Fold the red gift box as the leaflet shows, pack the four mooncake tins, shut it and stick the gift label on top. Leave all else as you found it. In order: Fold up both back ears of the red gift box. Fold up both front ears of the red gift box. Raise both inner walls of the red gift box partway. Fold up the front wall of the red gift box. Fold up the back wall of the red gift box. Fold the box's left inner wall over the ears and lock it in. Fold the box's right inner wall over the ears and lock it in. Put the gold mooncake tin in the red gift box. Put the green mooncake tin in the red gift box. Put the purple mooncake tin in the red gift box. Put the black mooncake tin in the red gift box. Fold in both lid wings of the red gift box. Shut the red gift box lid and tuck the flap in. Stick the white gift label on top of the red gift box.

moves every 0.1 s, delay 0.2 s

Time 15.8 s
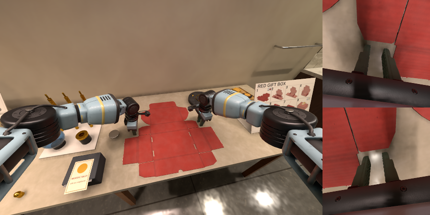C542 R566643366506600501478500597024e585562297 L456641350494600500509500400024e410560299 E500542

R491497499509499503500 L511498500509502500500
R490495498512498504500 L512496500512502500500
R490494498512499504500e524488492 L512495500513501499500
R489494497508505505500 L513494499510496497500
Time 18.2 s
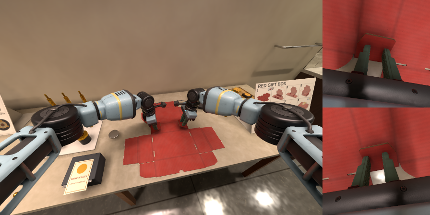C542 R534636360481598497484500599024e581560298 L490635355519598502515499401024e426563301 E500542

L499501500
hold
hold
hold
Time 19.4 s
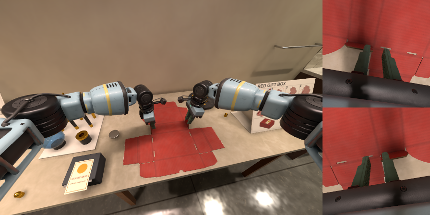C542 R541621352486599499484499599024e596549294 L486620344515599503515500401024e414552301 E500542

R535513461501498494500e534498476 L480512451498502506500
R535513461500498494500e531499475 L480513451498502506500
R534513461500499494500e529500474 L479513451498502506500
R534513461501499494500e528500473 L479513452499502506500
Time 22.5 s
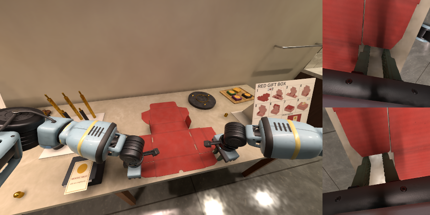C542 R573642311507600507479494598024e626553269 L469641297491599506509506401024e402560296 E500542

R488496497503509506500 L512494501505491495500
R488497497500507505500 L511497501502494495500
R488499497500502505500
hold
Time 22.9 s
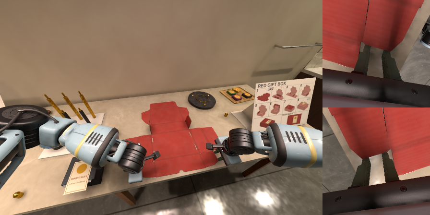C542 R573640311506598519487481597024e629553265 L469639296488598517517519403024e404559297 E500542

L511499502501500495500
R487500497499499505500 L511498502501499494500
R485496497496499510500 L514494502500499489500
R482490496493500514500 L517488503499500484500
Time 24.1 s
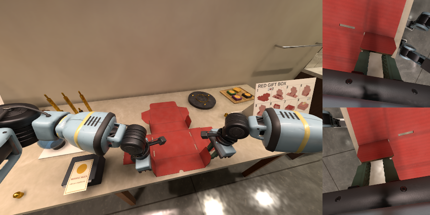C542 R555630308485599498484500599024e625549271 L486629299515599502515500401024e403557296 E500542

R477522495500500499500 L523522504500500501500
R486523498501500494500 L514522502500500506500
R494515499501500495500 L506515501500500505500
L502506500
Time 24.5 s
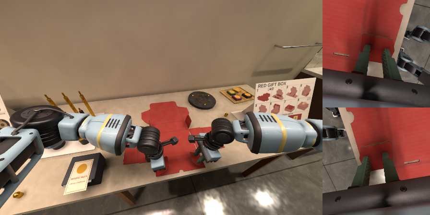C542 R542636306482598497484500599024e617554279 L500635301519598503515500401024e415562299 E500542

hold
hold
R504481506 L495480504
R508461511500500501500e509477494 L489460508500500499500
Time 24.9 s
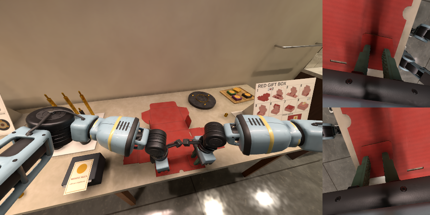C542 R540640306486599498484500599024e614556281 L501639301514599503515500401024e420564300 E500542

R512452515 L483452512500500498500
R516459517 L478460512
R526475524500500498500 L467475514499500503500e473479494
R537490530500500495500 L457490515499500506500e471484491
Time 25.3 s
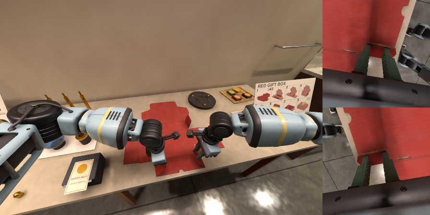C542 R544627310485599498484500599024e617549279 L497626304516599503516500401024e413556300 E500542

R542501532501500493500 L451501516499500507500e470492488
R542504532502500492500 L449505516499500508500e471495487
R542508530501500492500 L449508515499501508500e474497487
R543510530501499493500 L451510514499502507500e474499486
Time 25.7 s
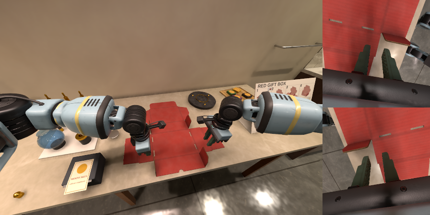C542 R558621321491600498484500599024e621545276 L480619311510600502516500401024e401550296 E500542

R542515528501498494500 L452515513499502505500e476502485
R540520526501497495500 L453520511499503504500e477505485
R539523525501496496500 L454523510500504504500e479506485
R537523522501496497500 L458523508500504504500
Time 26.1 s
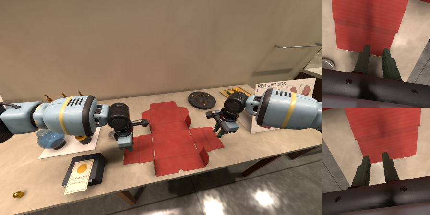C542 R577625333501600499483501599024e621546276 L459624317500600500513500401024e389549290 E500542

R523513514 L474513505
R508506505
L500500501500500500500
L501500500
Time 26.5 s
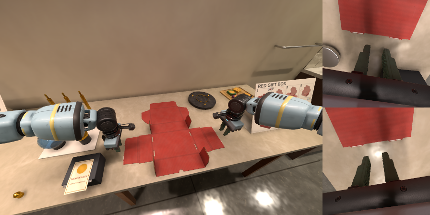C542 R591633341505600500478501598024e619550277 L442632320495600499508500400024e382552284 E500542

L500500500
R500501500 L500501500
R500509500 L500509500
R500519501 L501519500
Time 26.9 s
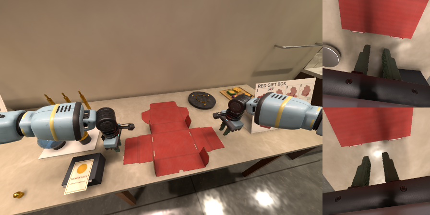C542 R591633342505600500478501598024e619550277 L442632320495600499508500400024e382552284 E500542

R501524501 L501524501
R501522502 L501522502
R500513501e496503503 L500513500
R500504500
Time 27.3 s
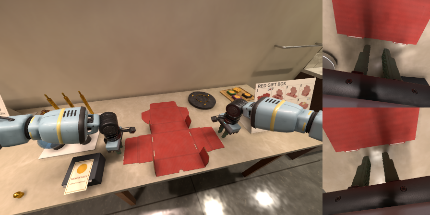C542 R592641342505600500478501598024e618553278 L442640320495600499509499400024e383555285 E500542

hold
hold
R495503499 L505503500
R490502498 L510503501
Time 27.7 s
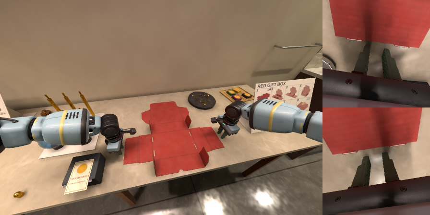C542 R592643343505600501478500598024e617554279 L442642321495600500508500400024e384557286 E500542

R485502497 L514502502
R486502498500499501500 L515502502500501499500
R490500498504499502500 L512500501504501499500e505497504
R491498498509499503500 L511498501509502499500
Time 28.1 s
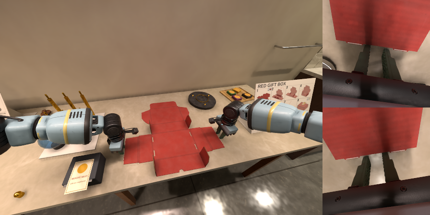C542 R589643342506600501479500598024e617554280 L445642321494600500509500400024e386557287 E500542

R491496498512498504500 L511496501512502500500
R490495498512499505500 L512495500513501499500
R488494498508504505500 L512494500510496497500
R487495498503509506500 L512494500505491495500
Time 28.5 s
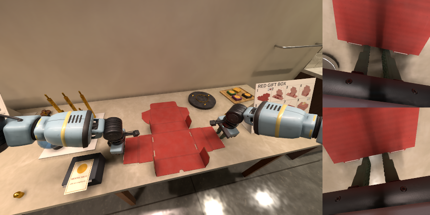C542 R589642341506599514479487597024e621553276 L445641321490599512509513401024e386556287 E500542

R487497498501507505500 L511496501502493495500
hold
hold
R487501499
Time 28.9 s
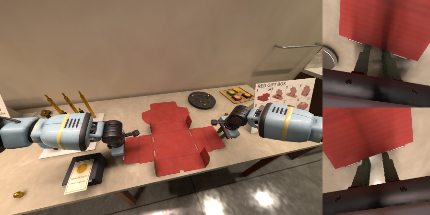C542 R589640341506598520489481598024e624553273 L446639321489598517519519404024e385556287 E500542

R487500499499500505500 L511498502501500495500
R485494498496500509500 L513492502500500490500
R482487498493499514500 L515485502499500485500
R480480498490498515500 L518478503496501482500
R478476498488497513500e495493506 L520473504493503483500
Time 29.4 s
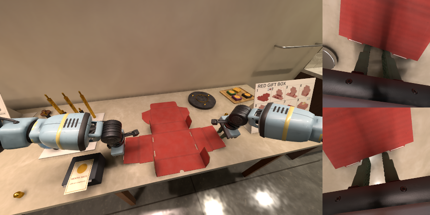C542 R589640341504598519489482598023e624553272 L446639321490598517519519404024e384556286 E500542

R474472497489496508500e491489511 L524469505492504489500
R473467496492496503500e490486512 L525467505493503495500
R471466495495497499500e490484510 L529465505495502499500
R469469494498499498500e490485510 L532468505497502501500
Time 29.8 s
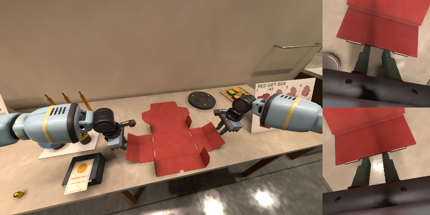C542 R583630341488599505488494599024e622549274 L451629322511599509519507402024e381552284 E500542

R466474493499499497500e488486511 L535473505499501503500
R464479493500500496500e485487513 L537479506499500504500
R461483493501500495500 L540484507499500505500
R460490493501500495500 L540490506499500505500e544491520
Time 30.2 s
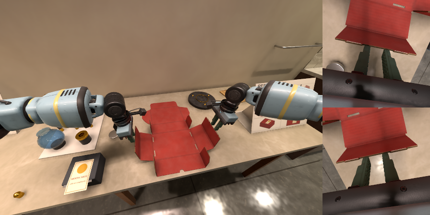C542 R569616338490599498485500599024e618543279 L465615324510599502515500401024e391547291 E500542

R459495493500500495500 L541495506499500505500e547493518
R461498493500500495500 L539498507500500504500
R476500495 L525500504500500503500
R491500498 L509500501
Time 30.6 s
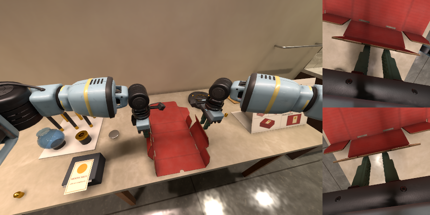C542 R552611336498600499485500599024e609539286 L482610326503600500516500401024e410542300 E500542

hold
hold
hold
hold
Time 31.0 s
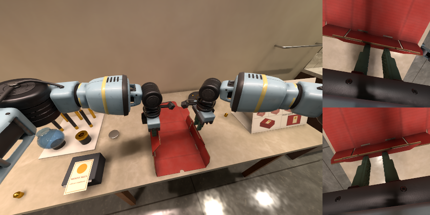C542 R545610335500600499485501599024e604539289 L489609327500600500516500401024e417542301 E500542

R501487495501500500540 L507488502500500499540
R503478488501500500540 L516479503500500498540
R508490477502500500540e516491488 L528492504501501496540
R512513468502500500540e523502484 L537515505501501494540
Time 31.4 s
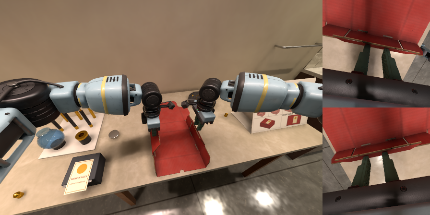C542 R545609334500600500485500599026e605538288 L490608327500600500516500401030e418542301 E500542

R514523465502500501540e525507482 L541526507501500494540
R513524466502500501540 L541526507501499494537
R512524465503500501500 L541526506501500493500
R511522467503500501500 L537524506502500493500e529518500
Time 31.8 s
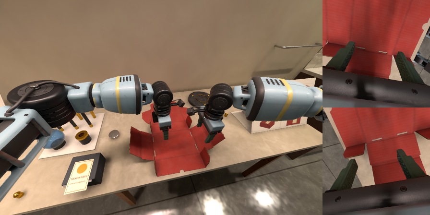C542 R549610322500600503485497599084e614537282 L504610330508600501515500401087e428545303 E500542

R508514479 L523515504
R503504493 L508506502
L500501501
R499500500
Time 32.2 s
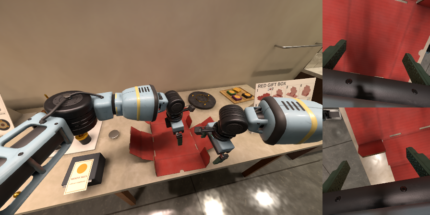C542 R553618310499600507485493599109e621541275 L518619332515599502515500401110e439552303 E500542

R500503500 L500503499
R501515500 L501520499
R501527501 L502538499
R501533501 L502545499500501500500
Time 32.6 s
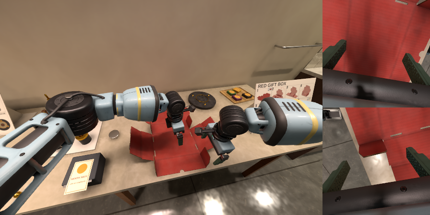C542 R554619309499600507485493599109e621542275 L518620332516599503515500401110e440553303 E500542

R501531501e495512505 L501540499e507521496
R501520500 L500531499e506515496
L501521500500500499500e505511497
R500500500500501500500 L501517500
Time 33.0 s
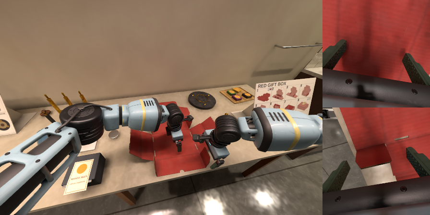C542 R554630309499600506485494599109e620547277 L519635331515599502515500401110e442562301 E500542

L500522500
L500523500
hold
hold
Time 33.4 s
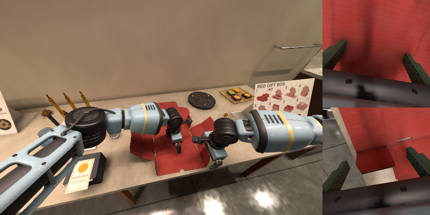C542 R555634310499600507486493599109e620548278 L520641333516599503515501401109e444565302 E500542

hold
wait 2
R501500504
R501500506
hold
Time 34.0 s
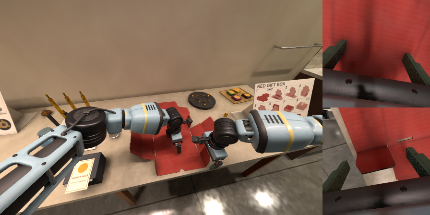C542 R554634310499600507486493599109e620548279 L519641333516599503515501401109e444565302 E500542

hold
hold
R500499512
R498497521
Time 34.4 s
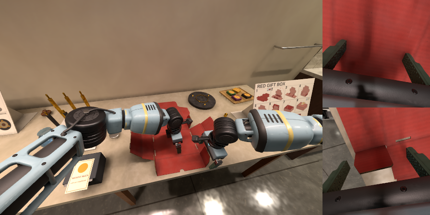C542 R555633311499600507486493599109e619548279 L519641333516599503515501401109e444565302 E500542

R497492522
R498487520
R498484523
R498487526
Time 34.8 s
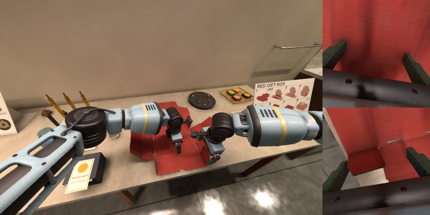C542 R554632315499600506486494599110e617548281 L519641333516599503515501401109e444565302 E500542

R497491528
R497494529
R497497529
R497500529
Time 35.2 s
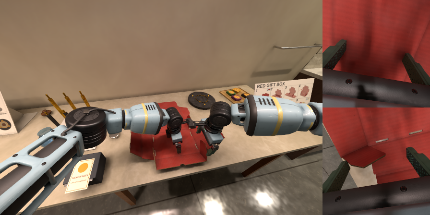C542 R553625323499600504486495599110e615545283 L519641333516599503515501401109e444565302 E500542

R497503528e488499509
R497505528
R497507527
R498508523
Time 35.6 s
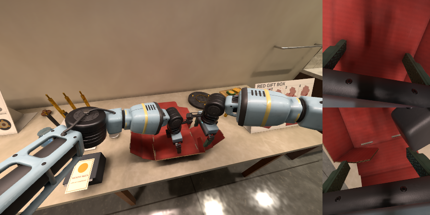C542 R551623333499600505486495599110e610544287 L519641333516599503515501401109e444565302 E500542

R500507515
hold
hold
hold
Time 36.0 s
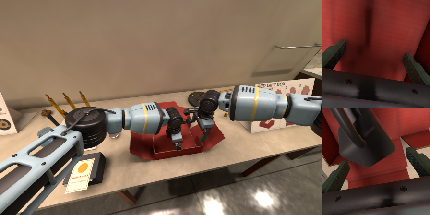C542 R550624340499600505486495599110e606546290 L519641333516599503515501401109e444565302 E500542

L500505500
L500487500
L500469500
L500456501e493473505
L500456500e495472504
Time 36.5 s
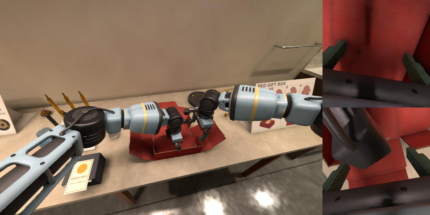C542 R550624340499600505486495599110e605545289 L519640332515599502514500401110e443564301 E500542

R500503501 L500461501
L500476501
hold
L500501499
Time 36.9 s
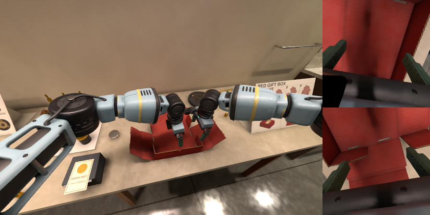C542 R550624340499600506486494599110e605545289 L519620332516599503514500401110e440553303 E500542

R501504500501500500500
hold
hold
L500503500
hold
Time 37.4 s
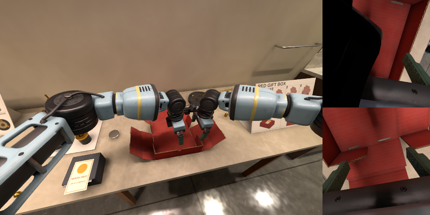C542 R550624341499600506485494599110e605545289 L519618332516599502514500401110e440552303 E500542

hold
hold
L503502479500500501460
L506503458500500501460
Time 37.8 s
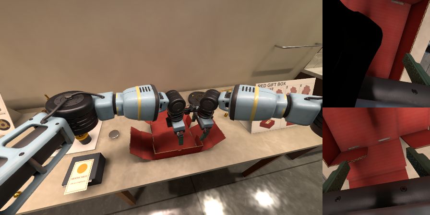C542 R550624341499600506486494599109e605545289 L519619332516599502514500401110e440552303 E500542

L507506452500500500460e496498500
L506512459499500500465e500502500
L504525476e503511499
L501537493e504520498
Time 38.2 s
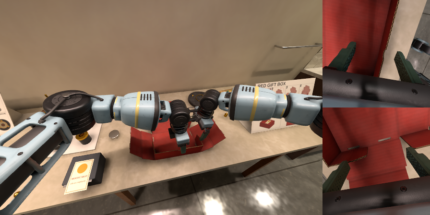C542 R550624341499600506486494599110e605546289 L521620316516599503514501401068e438552303 E500542

L500540503e504523497
L500538503e505522496
L500524502
hold
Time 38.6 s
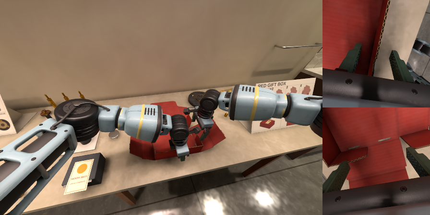C542 R550624340499600506486494599109e605545289 L522633313515599502514500401055e440558302 E500542

hold
L500500500
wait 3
L500499501
hold
hold
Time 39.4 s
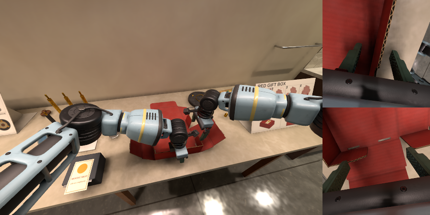C542 R550624341499600506486494599109e605546289 L522639313515599502514500401055e441562302 E500542

hold
L500502500500500500460
L500504500500500500460
L500505500500500500460
L500506500500500500461
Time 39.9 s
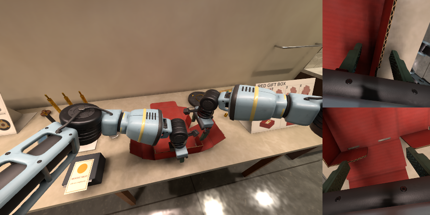C542 R550624341499600506486494599109e605546289 L522639313515599502514500401047e441562302 E500542

L500511500
L500515500
L500517498
hold
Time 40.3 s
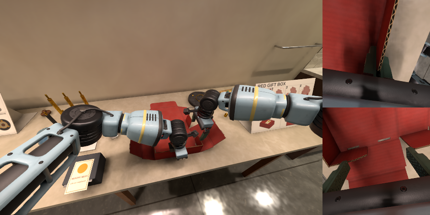C542 R550625341499600506486494599109e605546289 L522641314516599503515500401003e441563301 E500542

hold
R500492511496499499500
R499483522492499498500
R495484536492499499500
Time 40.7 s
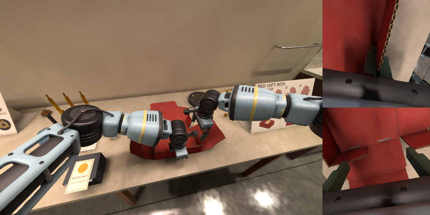C542 R550625341499600505485495599109e605546290 L522641314516599503516501401003e442564302 E500542

R493494545494500499500
R493506544497500500500
R494515538498500500500
R497526524e465517509
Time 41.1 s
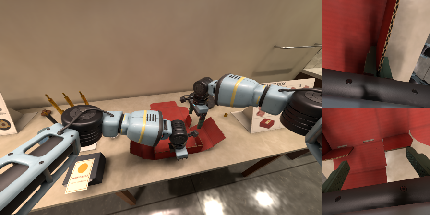C542 R549619354501600495484505599109e592547296 L522641314516599504516501401003e442564302 E500542

R499534509
R503529496
R504517487500500500500
R504501484
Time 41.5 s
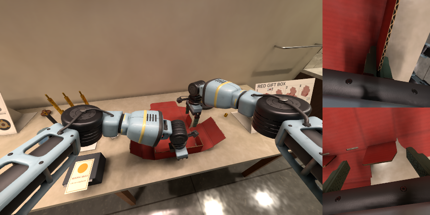C542 R547630363501600493484507599109e578554300 L522641314516599504516501401003e442563302 E500542

R504491484
R504486482
R505487479
R506490477e520487494
